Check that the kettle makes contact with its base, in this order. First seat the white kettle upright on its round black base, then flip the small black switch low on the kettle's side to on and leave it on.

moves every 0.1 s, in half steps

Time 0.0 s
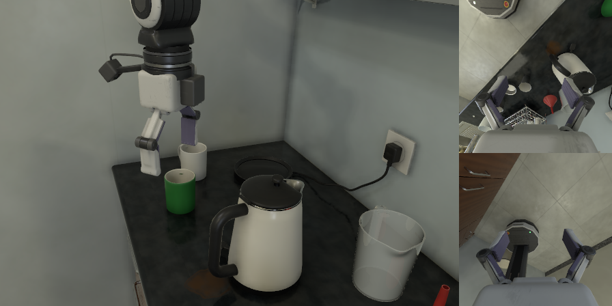C527 R464604193500600500460500408096e405503218 L478566376500600500540500592096e422477421

R496498499 L496498499
R496492499 L496492499
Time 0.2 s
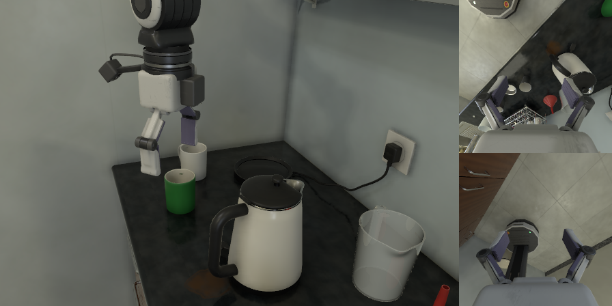C527 R464604192500600500460500408096e405503218 L478566376500600500540500592096e422477421

R498480500e502490498 L496478499e505478493
R498462500e504472499 L496462499e505460493
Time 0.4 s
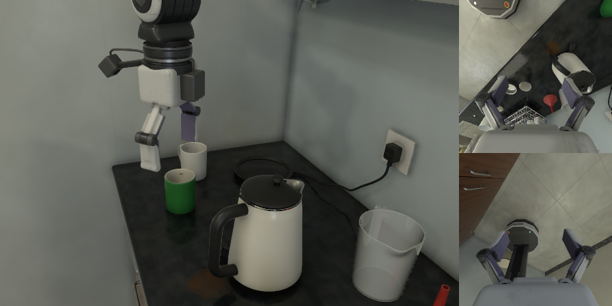C527 R464601193500600500460500408096e405502218 L478563376500600500540500592096e422476421

R496448499e502460498 L496448499e505450493
R496446499e500458500 L496444499e501450490
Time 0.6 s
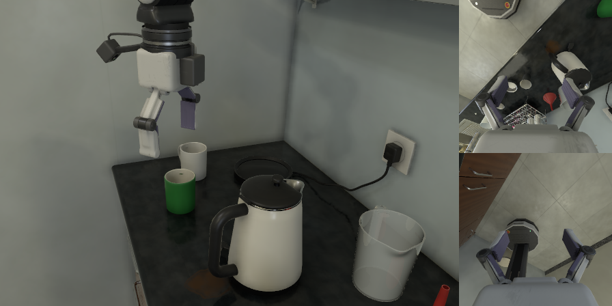C527 R464596193500600500460500408096e405497218 L478558377500600500540500592096e422471421

R496450499e502464498 L496450499e503452490
R498458500e504468499 L496458499e507454491
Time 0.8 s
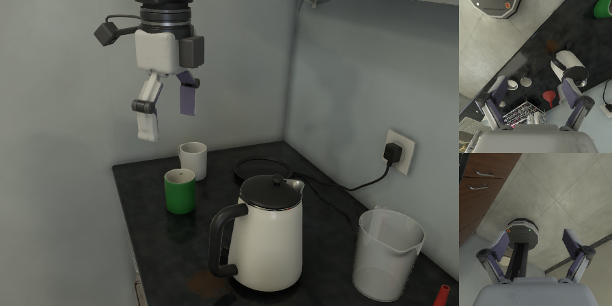C527 R464590193500600500460500408096e404491218 L478553377500600500540500592096e421466421

R498470500e506474497 L496470499e513460494
L498482500
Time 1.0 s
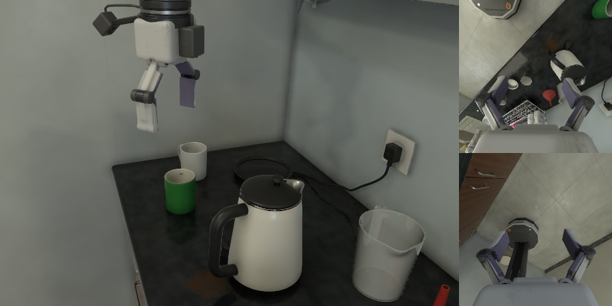C527 R464588193500600500460500408096e405488218 L478550376500600500540500592096e422462421

hold
hold
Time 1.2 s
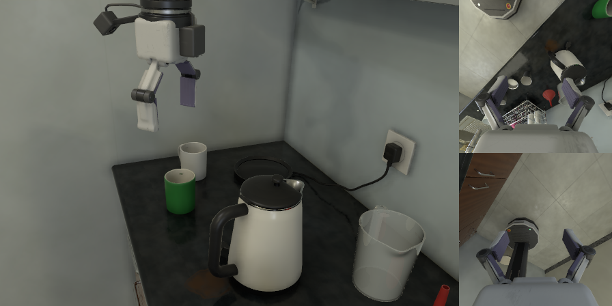C527 R464588193500600500460500408096e405487218 L478550377499600500540500592096e422461421

R496496497
hold
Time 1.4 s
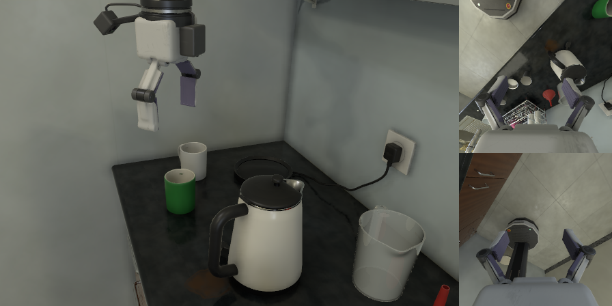C527 R464588192500600500460500408096e405487218 L478550377500600500540500592096e422461421

L496498499
L494508503497494504500
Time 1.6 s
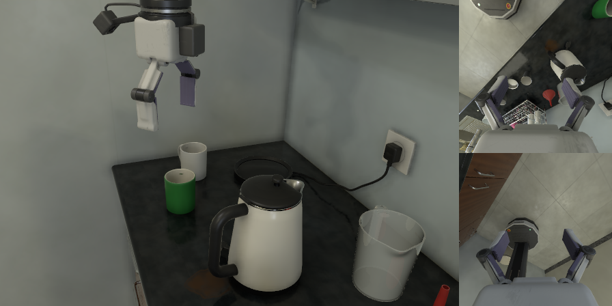C527 R464588192500600500460500408096e405487218 L478550377499600500540500592096e422461421

L493520507495486507500
L494532511492480511500
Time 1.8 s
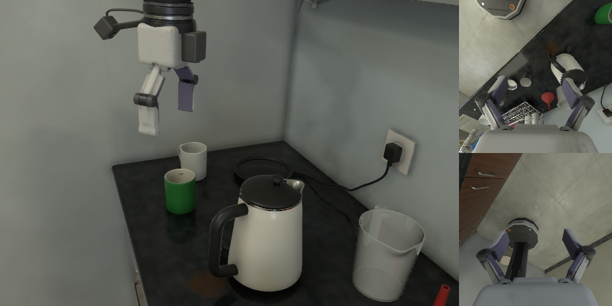C527 R464588192500600500460500408096e405487218 L478553378496600497534504594096e423464423

L496542516492474515496
L497550520489470519500
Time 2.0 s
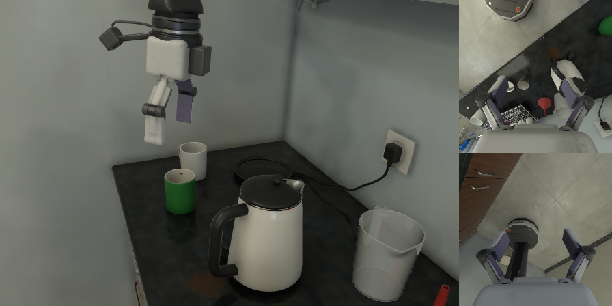C527 R464588192500600500460500408096e405487218 L478557379492600494527508596096e425468426

R496498499 L497552520487470520489
L497552520487470520500
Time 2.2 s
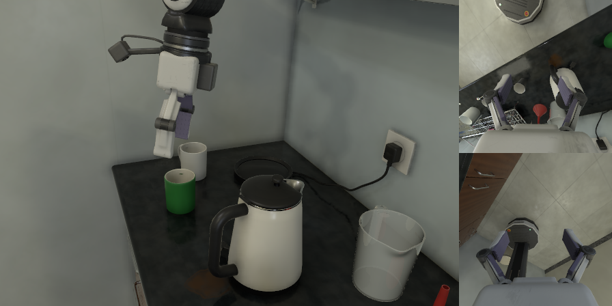C527 R464588193500600500460500408096e405487218 L478564382484598487512516598085e427475429

L497554520487468520494
L497554522487468518500
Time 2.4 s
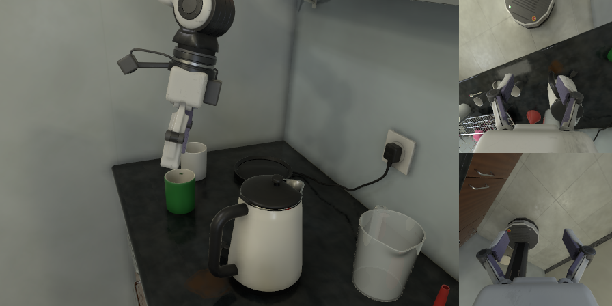C527 R464588193500600500460500408096e405487218 L478570384478595479499521598079e429481432

L495556522487468518493
L493554521487470518500
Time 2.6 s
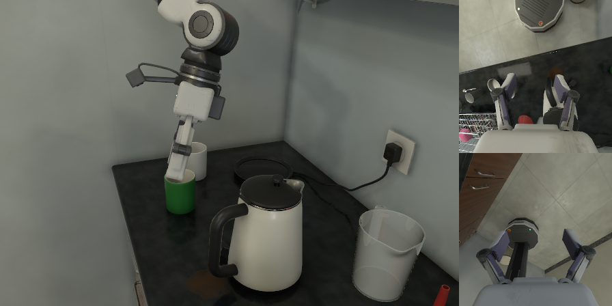C527 R464588193500600500460500408096e405487218 L478576386474593472486525596071e430488435

L493552521489470519493
L491552523489468519500
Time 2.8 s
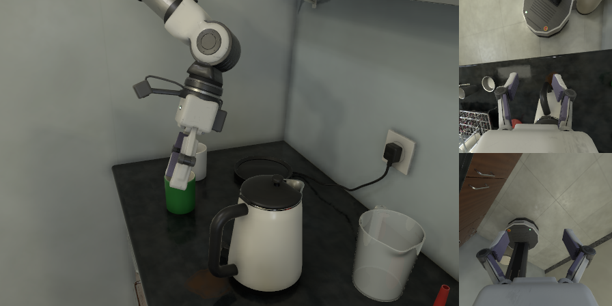C527 R464588193500600500460500408096e405487218 L478582389471589465474528592064e431493437

L489552523489468519494
L489550523487468518500
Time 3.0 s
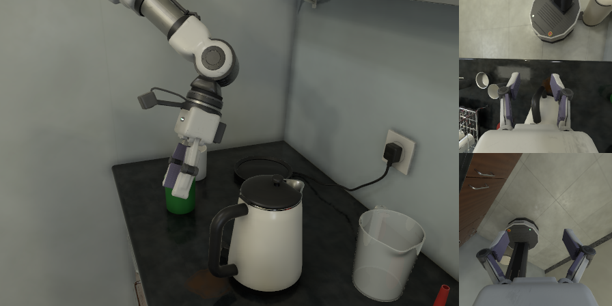C527 R464588192500600500460500408096e405487218 L477588391469585458461529587058e431499439

L487548522487468518497
L487546522489468519500
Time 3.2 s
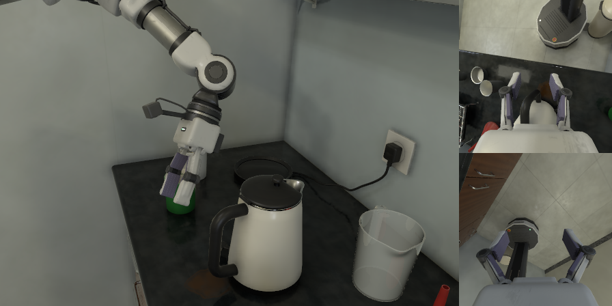C527 R464588193500600500460500408096e405487218 L476593393469581450449530580054e430504441

L487544522492468517500
L487540520492468517500
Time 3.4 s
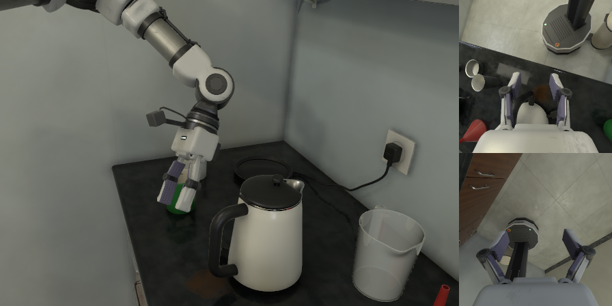C527 R464588193500600500460500408096e405487218 L475598396470577444438529573054e430507442

L487538520490466517500
L489536521490466517500
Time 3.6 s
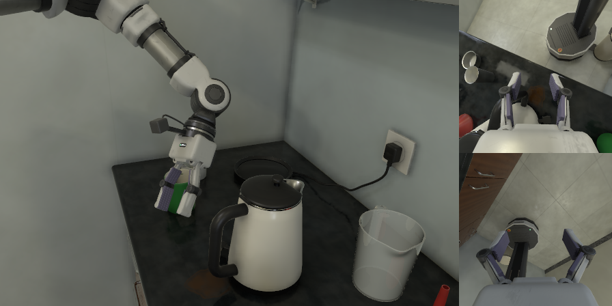C527 R464588192500600500460500408096e405487218 L475602397472574439430528566054e430511442

L489534519490466515500
L492530517492464515500
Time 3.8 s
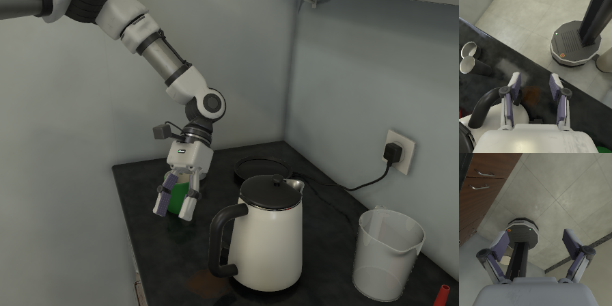C527 R464588193500600500460500408096e405487218 L474607400477568431418525552054e430513443

L494528515492464513500
L498524514492464513500
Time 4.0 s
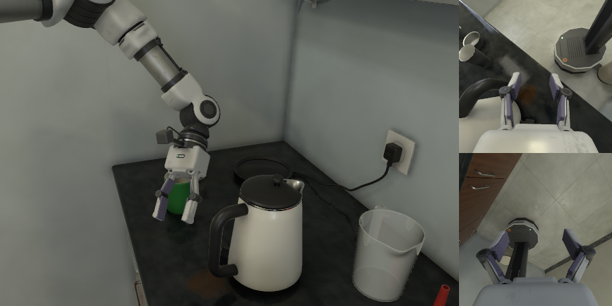C527 R464588193500600500460500408096e405487218 L474610402483565426411522540054e429516444

L500524512492464513500
L505522511492464511500
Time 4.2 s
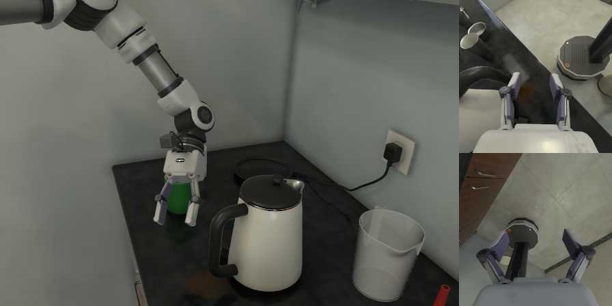C527 R464588193500600500460500408096e405487218 L475613403490562422406518527054e430517443

L507520509493464509500
L509516507493462509500
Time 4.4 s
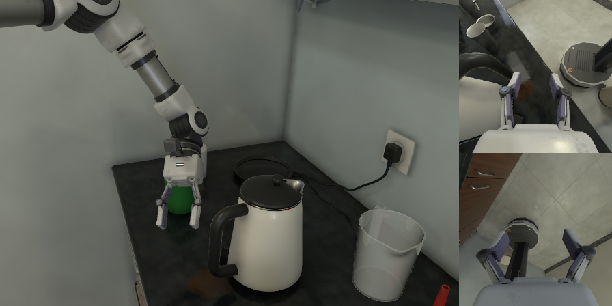C527 R464588192500600500460500408096e405487218 L476615404498560420402515514054e430519443

L511516508493462509500
L513514506493462507500
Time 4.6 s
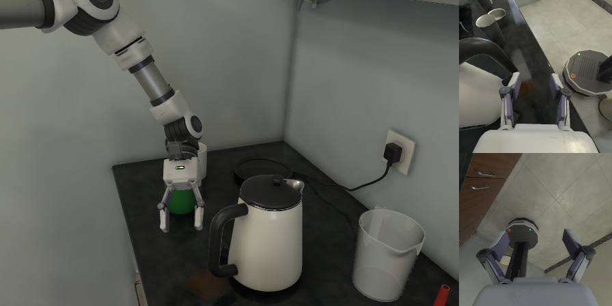C527 R464588193500600500460500408096e405487218 L477617405505558419401513503054e430520443

L518514504493462507500
L518512502493462507500
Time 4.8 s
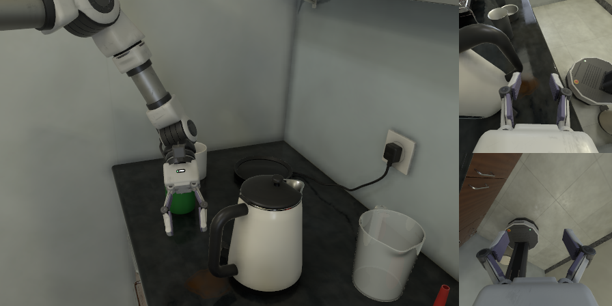C527 R464588193500600500460500408096e405487218 L480619405517556419401509486054e430521443

L520512503495462507500
L520508503495462507500
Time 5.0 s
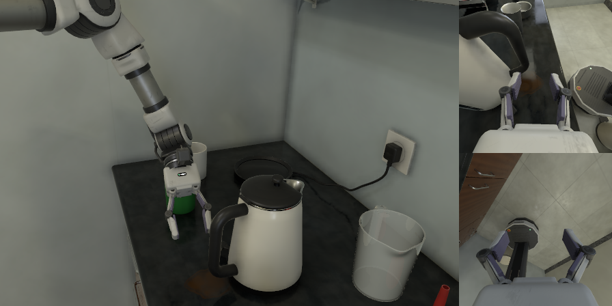C527 R464588192500600500460500408096e405487218 L483621406526555420404506472054e431522443

L518506502495464507500
L514504502495470505500
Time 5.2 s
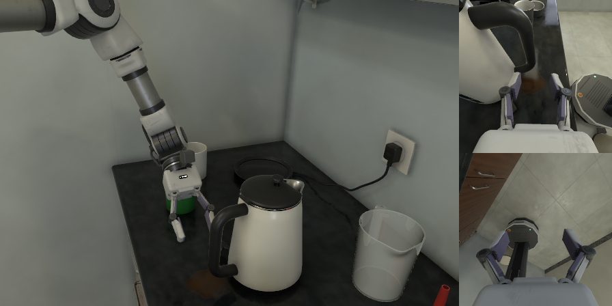C527 R464588193500600500460500408096e405487218 L485622406535554423408502460054e430522443

L508502499496478503500
L504500499498484502500
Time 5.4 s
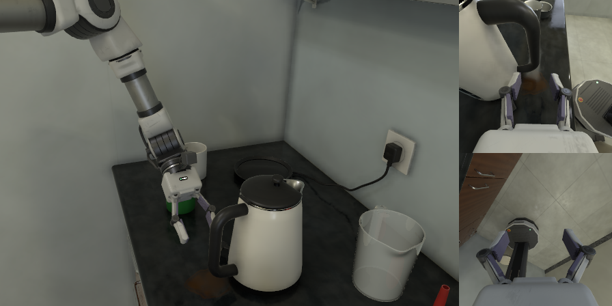C527 R464588193500600500460500408096e405487218 L486623406539553425411500454054e430522443

L502498500500488502500
L500496500
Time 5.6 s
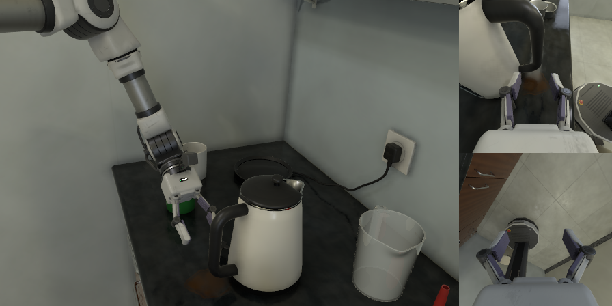C527 R464588192500600500460500408096e405487218 L487623406542553426413500451054e430522444

L498496500500498500500
hold
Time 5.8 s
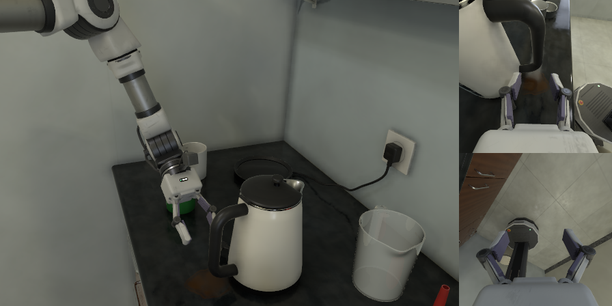C527 R464588193500600500460500408096e405487218 L487623406542553426413500450054e430522443

hold
hold
hold
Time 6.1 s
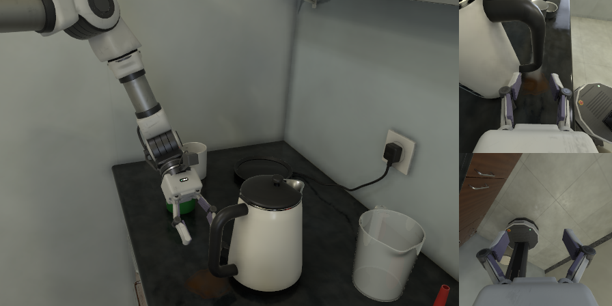C527 R464588192500600500460500408096e405487218 L487623406542553427413500450054e430522443

L507484477
L520472454
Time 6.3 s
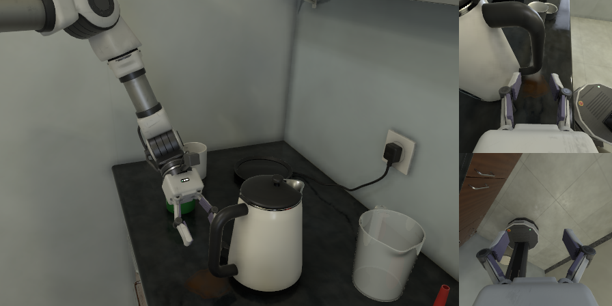C527 R464588193500600500460500408096e405487218 L488622403542553427413500450054e430522443

L530464440
L533464436
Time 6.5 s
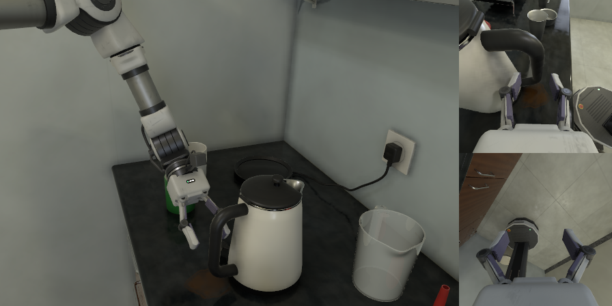C527 R464588193500600500460500408096e405487218 L492618397542553427413500450054e431520442

L528470445
L520478458
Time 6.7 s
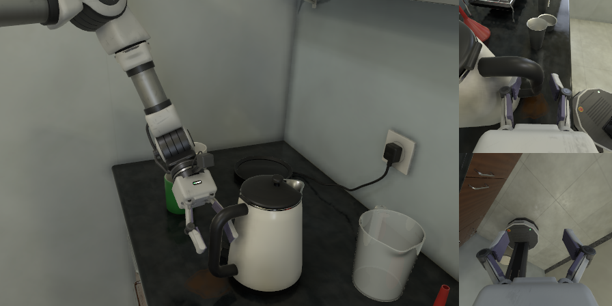C527 R464588192500600500460500408096e405487218 L495616391542554427413500450054e435517439

L507486479
L499492494
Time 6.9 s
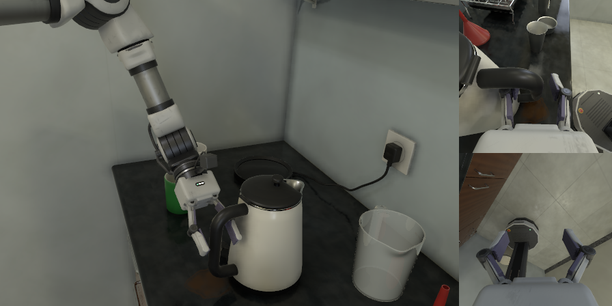C527 R464588192500600500460500408096e405487218 L496615389542554427413500450054e437516438

hold
L496494501500500500460
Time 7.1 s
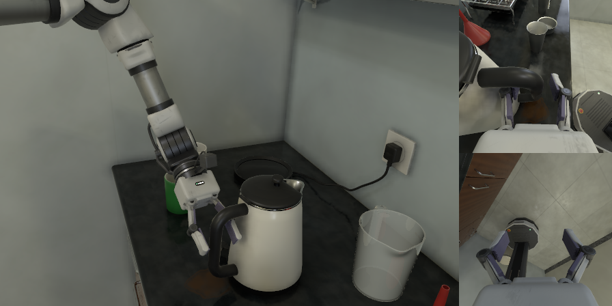C527 R464588193500600500460500408096e405487218 L496615390542553427413500450054e436516438

L496496499500500500460
L496496497500500500460
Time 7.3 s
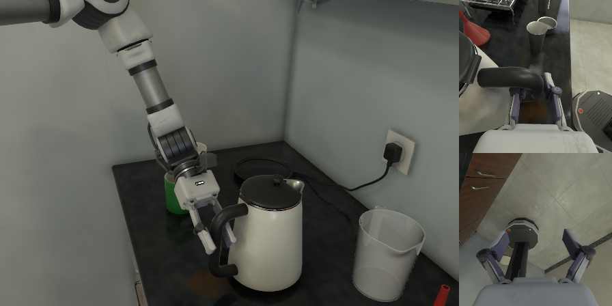C527 R464588193500600500460500408096e405487218 L496615390542553426413499450023e436516438

L496496497500500500470
hold
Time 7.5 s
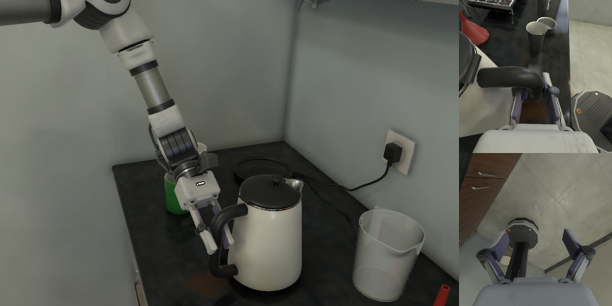C527 R464588192500600500460500408096e405487218 L496615389541553426413498450022e437516437

hold
L506478497503498494500
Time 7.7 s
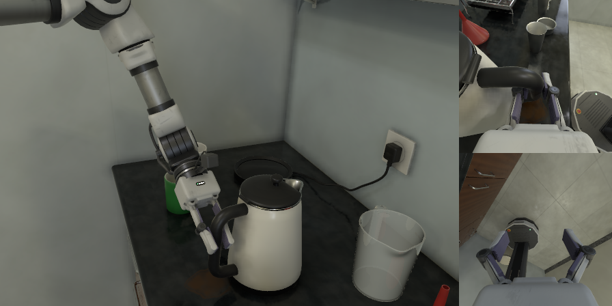C527 R464588193500600500460500408096e405487218 L496615389541553426413497450022e437516437

L519460496505494495500
L538442501505486491500
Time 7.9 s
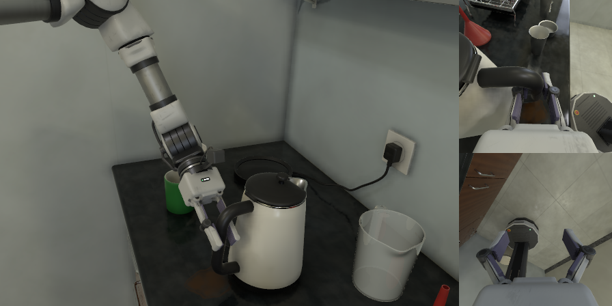C527 R465588193500600500460500408096e405487218 L498613389541553426414495449023e435515439

L555432511508480487500
L564422533508474489500
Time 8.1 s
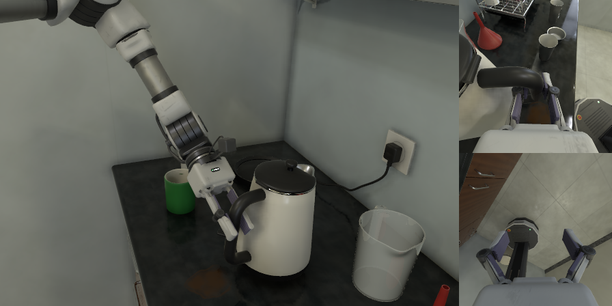C527 R464588193500600500460500408096e405487218 L506605390548554431419496441023e432515441

L572424550505472491500
L572436566506468489500
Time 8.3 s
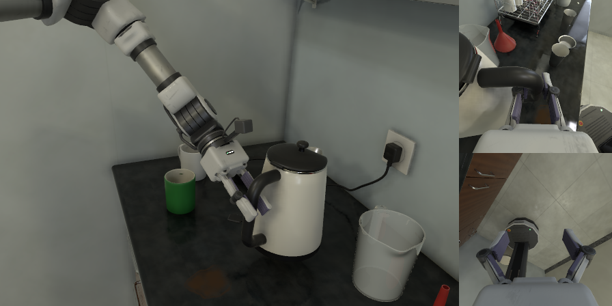C527 R464588193500600500460500408096e405487218 L514599396555553436426496433023e428515444

L567448576507466491500
L561456587509464491500
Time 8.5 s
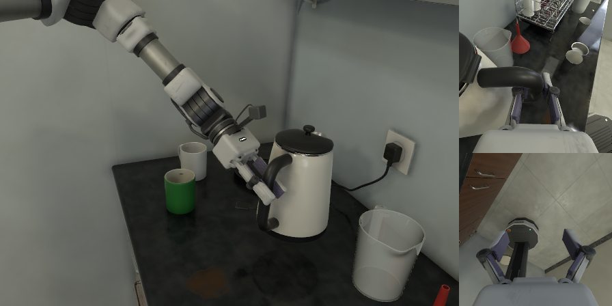C527 R464588193500600500460500408096e405487218 L522595404562553443435496424023e427515445

L554464594509464491500
L543476601509462493500
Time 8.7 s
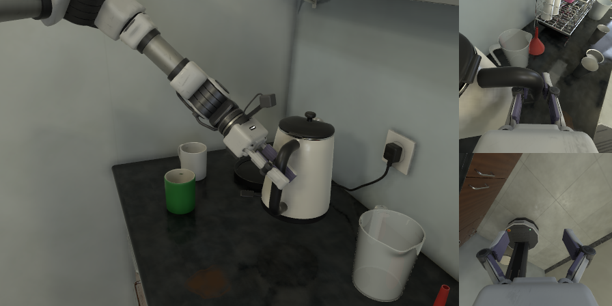C527 R464588193500600500460500408096e405487218 L528593414570553452445496417023e427515445

L535486604509462495500
L526496606511462495500
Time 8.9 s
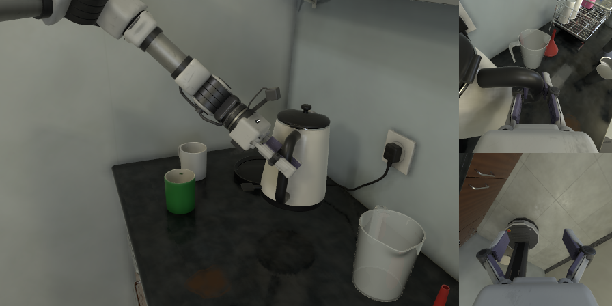C527 R464588193500600500460500408096e405487218 L532593425576553461457495410023e428514444

L518502607513462496500
L510508608512460498500
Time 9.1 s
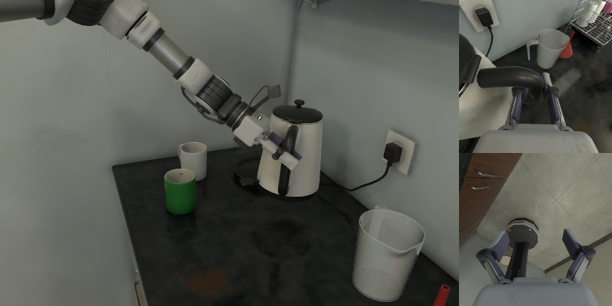C527 R464588193500600500460500408096e405487218 L535595436580553472470496405023e430514443

L505512610512460498500
L499514609512462498500
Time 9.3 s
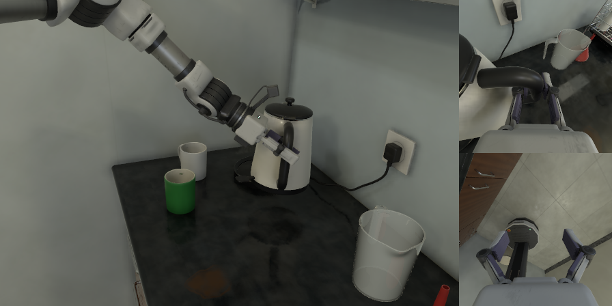C527 R464588193500600500460500408096e405487218 L536598447583553484483496401023e432515442

L499514613512462500500
L499512613512462502500
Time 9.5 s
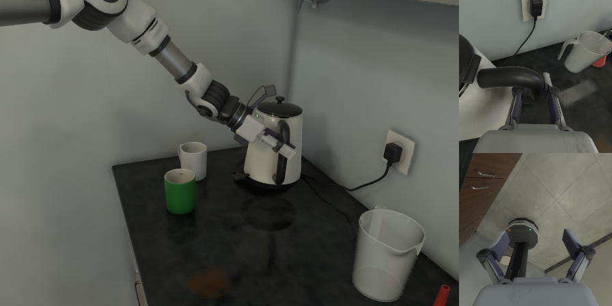C527 R464588193500600500460500408096e405487218 L536600459585553495497495400023e435516440

L499510611514464502500
L503502601514468500500
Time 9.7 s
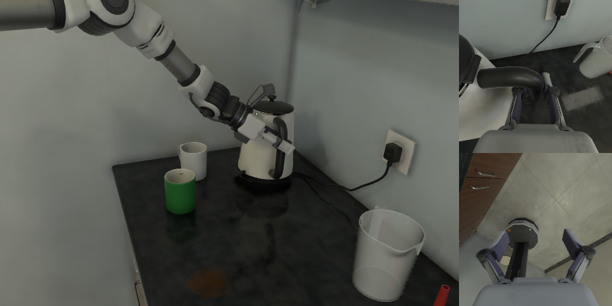C527 R464588193500600500460500408096e405487218 L536603470584553505509496401023e438519437

L504496587514474500500
L504494563514482502500
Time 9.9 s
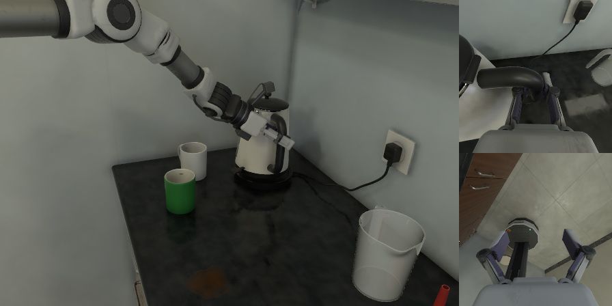C527 R464588193500600500460500408096e405487218 L537603478584553512517496402023e441523433

L502494543512488502500
L499492522512492502500
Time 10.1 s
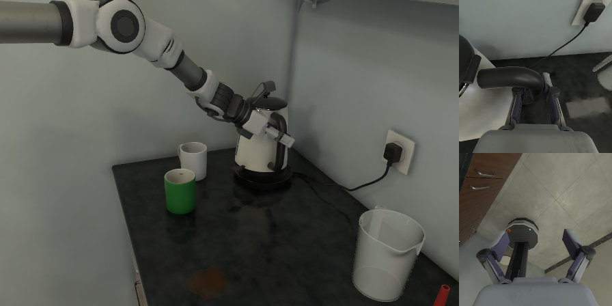C527 R464588193500600500460500408096e405487218 L538604482583553515520496402023e443527431

hold
hold
